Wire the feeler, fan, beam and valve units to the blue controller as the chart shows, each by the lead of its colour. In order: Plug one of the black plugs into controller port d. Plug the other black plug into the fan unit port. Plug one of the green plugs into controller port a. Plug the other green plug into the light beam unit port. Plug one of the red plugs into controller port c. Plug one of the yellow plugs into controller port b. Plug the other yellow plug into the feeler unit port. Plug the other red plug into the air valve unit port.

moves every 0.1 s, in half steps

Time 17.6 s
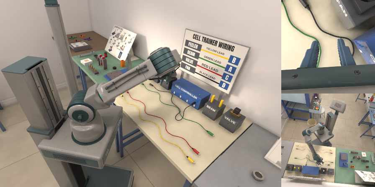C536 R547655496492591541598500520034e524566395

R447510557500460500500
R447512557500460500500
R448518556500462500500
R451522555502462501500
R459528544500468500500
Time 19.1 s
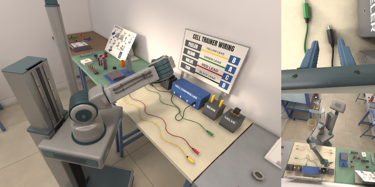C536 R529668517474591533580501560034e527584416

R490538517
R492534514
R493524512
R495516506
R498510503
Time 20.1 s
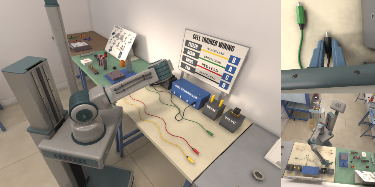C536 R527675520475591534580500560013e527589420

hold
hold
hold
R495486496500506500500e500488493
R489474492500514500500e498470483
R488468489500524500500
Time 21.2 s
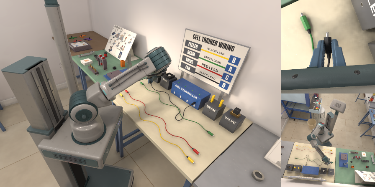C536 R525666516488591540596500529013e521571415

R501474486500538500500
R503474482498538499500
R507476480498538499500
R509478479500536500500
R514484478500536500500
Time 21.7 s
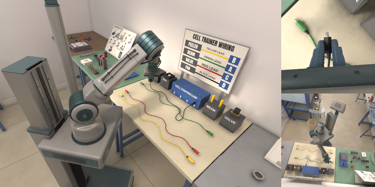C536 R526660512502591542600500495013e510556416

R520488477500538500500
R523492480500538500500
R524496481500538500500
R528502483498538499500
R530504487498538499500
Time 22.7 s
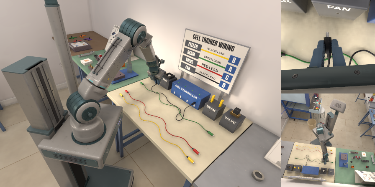C536 R540662505527591531575501433013e493548429

R519518504500532497500
R517516508498526499500
R514516508500516500500
R509510504500508500500
hold
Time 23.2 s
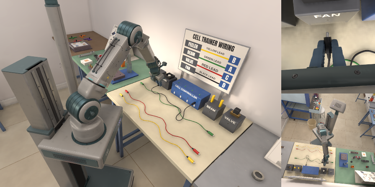C536 R544666507533591525560500420013e490552437

hold
hold
R513500502
R522500507503500500500
R521502509
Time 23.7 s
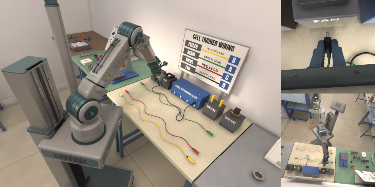C536 R546666508533591525560500420013e491553437

R514502508
R511498508
R513498510
R513500510
R516498509
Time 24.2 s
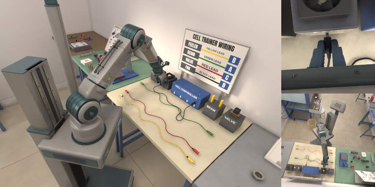C536 R549666510533591525560500420013e494555437

R517498510
R518500513
R516500512
hold
R502498501
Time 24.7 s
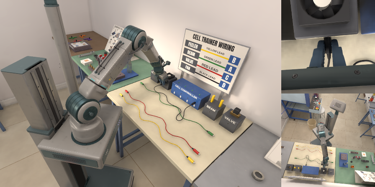C536 R550666511533591525560500420013e495557438

R496498495
hold
R495498494
hold
hold
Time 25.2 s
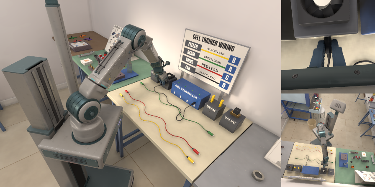C536 R550666511534590526560501420013e494556438

R498498499500500500500
hold
hold
hold
R498498499500500500521
hold
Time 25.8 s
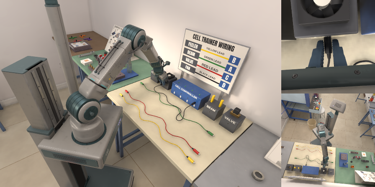C536 R550666511534590526560501420030e494556438

hold
hold
R497494498500498500500
R488480493499492502500
R480468490499482502500
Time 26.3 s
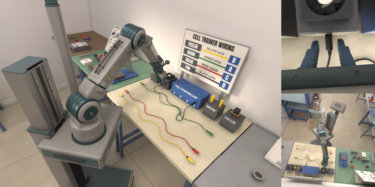C536 R549663510532591527563501423034e494554436

R477468490498472499500
R476472495498466499500
R474478501500464500500
R473480502499462502500
R470482503499462502500
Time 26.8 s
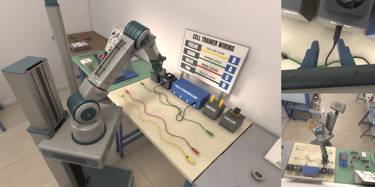C536 R542657509523591535584500446034e498550426

R468484506500462500500
R465488506500462500500
R464492508500462500500
R466494509499462502500
R466494509500462500500
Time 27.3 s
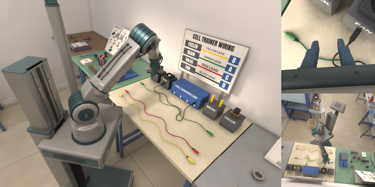C536 R533654512510591541597500477034e504551418

R467496510500462500500
R464500511502462501500
R466502512499462502500
R466504512500462500500
R466506512500462500500
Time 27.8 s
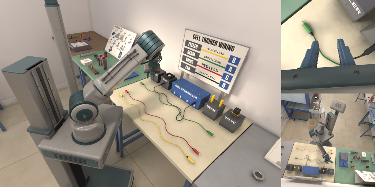C536 R524654515496591542599499511034e511557415

R467508510500462500500e532538494
R469510511500462500500
R469514511500464500500
R469518511499464502500
R473520509499462502500
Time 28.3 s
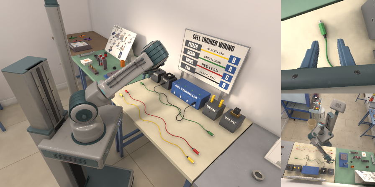C536 R516658518482591537590500543034e518566415

R477522507500464500500
R482524507500468500500
R485524506500474500500
R492520504500484500500
R497510500
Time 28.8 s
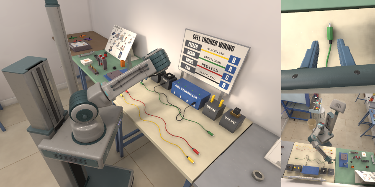C536 R512663519474591533578500562034e522576419

R500502500500498500500
hold
hold
R496516509502502501500
R491534518502506501500
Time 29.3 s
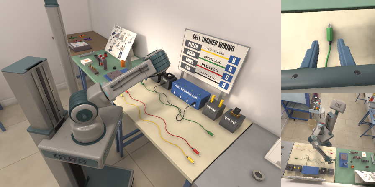C536 R512666520474591533578500562034e522577419

R489548524500506500500
R489544522500506500500
R491534516
R496524509
hold
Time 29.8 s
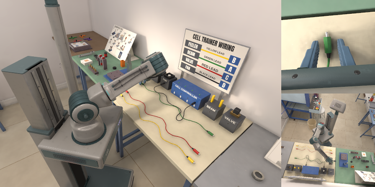C536 R510675525475591534580500560034e522582425

R499504502
hold
R500500500500500500466
hold
hold
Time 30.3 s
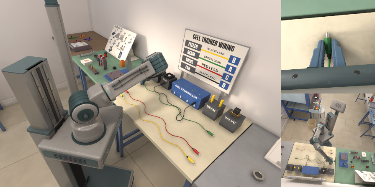C536 R510675525475591534580500560012e521583426

hold
hold
hold
R502480497500506500500
R505462494500514500500
R514452485500524500500
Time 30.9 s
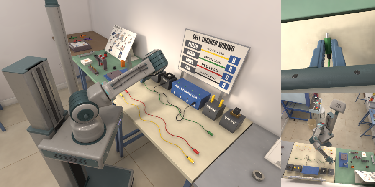C536 R510671524476591535583500556012e521579425

R520454477500530500500
R527460471500536500500
R531466466500536500500
R536472462500536500500
R540478460500538500500
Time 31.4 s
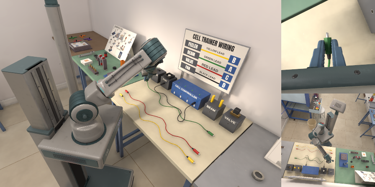C536 R519661516489591541597500525012e516564417

R541482459500538500500
R541486459500538500500e481460476
R543488457500538500500
R544492455500538500500
R541492459500536500500
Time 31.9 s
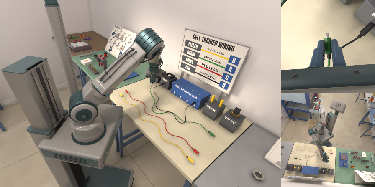C536 R530658505503590543600500491012e510553411

R543496460498536499500
R546498459498538499500
R544500458500538500500
R546502459500538500500
R546504459500536500500
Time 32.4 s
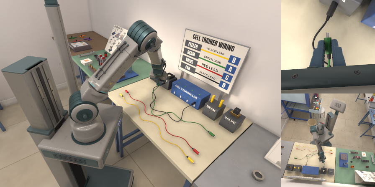C536 R541658494517591538591500459012e503547411

R547506461500536500500
R548508463501538498500
R551512466498538499500
R550514470498538499500
R550518477500536500500
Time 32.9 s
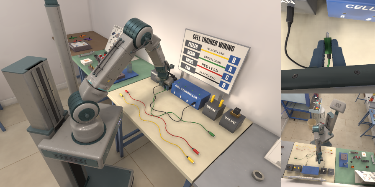C536 R554661485529591530572500431012e499545416

R542524487501532498500
R535526497500524500500
R525522504500516500500
R515512504
hold
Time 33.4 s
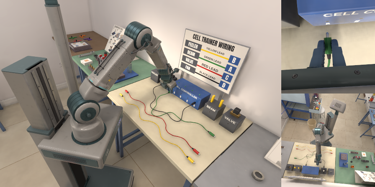C536 R561666485533591526561500420012e500550423

hold
hold
R510498503
R520498507500502500500
R520498510
R514500511
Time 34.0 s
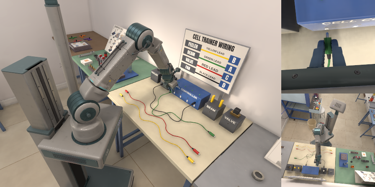C536 R564666486534591525560500420012e501551424

R511498508
R511498508
R513500510
R516500512
R518500513
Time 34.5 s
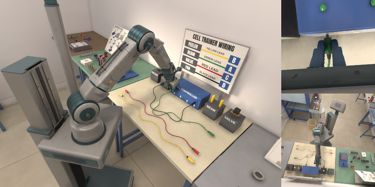C536 R566666488533591525560500420012e503553424

R518500513
R518500513
R510500507
R503500502
R497500498
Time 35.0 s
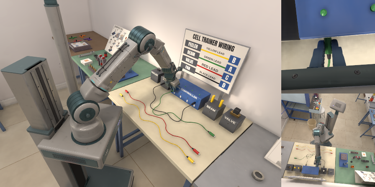C536 R567666489533591525560500420012e504554424

R495500496
hold
hold
R498498499500500500500
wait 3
R500500500
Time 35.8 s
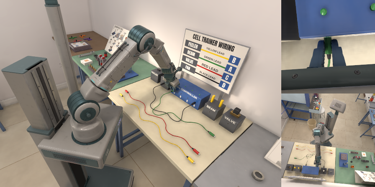C536 R567666489534590526560500420012e503553424

hold
hold
hold
R500500500500500500522
hold
hold
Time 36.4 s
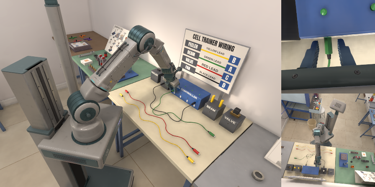C536 R567666489534590526560500420034e503554424

hold
R498494496500502500500
R494478481500506500500
R494460465500514500500
R503458447500524500500
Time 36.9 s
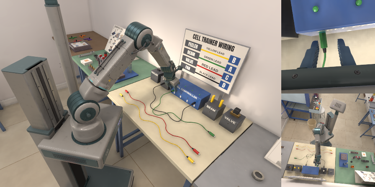C536 R566662485535590524556500417034e500550423

R512466434500532500500
R522474429500538500500
R527478428500538500500
R530486427499538502500
R531490426499538502500
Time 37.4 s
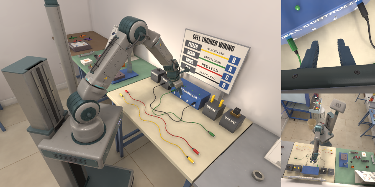C536 R573655466541591510524500403034e495544420

R534492425498538499500
R534492425498538499500
R533496427500538500500
R534498425500538500500
R534498425500538500500
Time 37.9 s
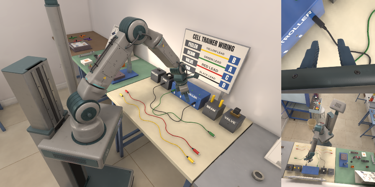C536 R581654446542591496490500401034e495543420

R534500428500538500500
R534502428500538500500
R534504428499538502500
R536504427499538502500
R534506428500536500500
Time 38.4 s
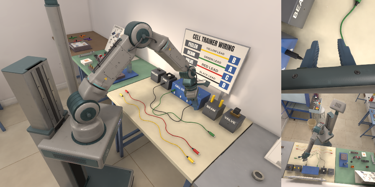C536 R590655428538591482457500410034e500547419

R534508428498536499500
R534510428498538499500
R535512431500538500500
R535516431500538500500
R532520434500536500500
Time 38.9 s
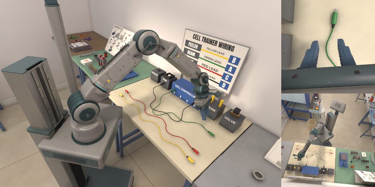C536 R598657411530591471432499427034e508554418

R527524441500534500500
R521528456500526500500
R513528470500518500500
R507518488
hold
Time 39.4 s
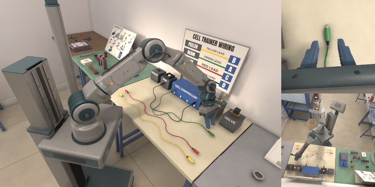C536 R603664401524591466418499442034e515562417

hold
hold
R505518494500502497500
R510538487500504497500
R513548482
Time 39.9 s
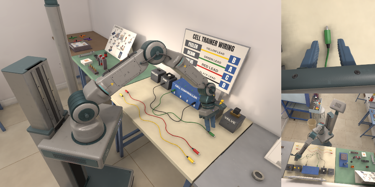C536 R605669399524590465418500443034e516564417

R513544482500502500500
R510534487
R506524492
R504512495
hold
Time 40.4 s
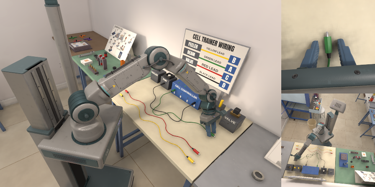C536 R606675397524591465417500444034e520570416

R500500500
R500500500501500498466
hold
hold
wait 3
R499484502500494500500
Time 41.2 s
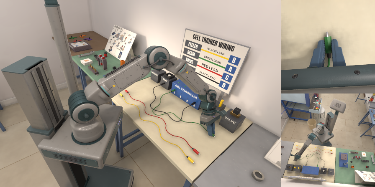C536 R607675397525591465417501444012e520570416

R500470503500486500500
R499462504500476500500
R499466504499468502500
R500468510500462500500
R498470513500462500500
